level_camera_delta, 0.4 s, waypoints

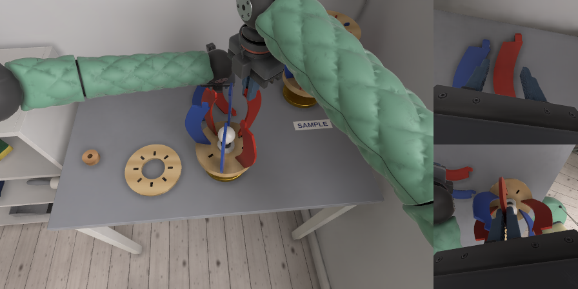R 74 418 380, 0 100 0, 60 0 -80, 5. L 3 656 631, 0 87 49, 100 0 1, 55. Base. Camera 697, 0 86 51, 100 0 0

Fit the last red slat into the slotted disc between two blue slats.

R499507500499500499499 L501521506501500500500
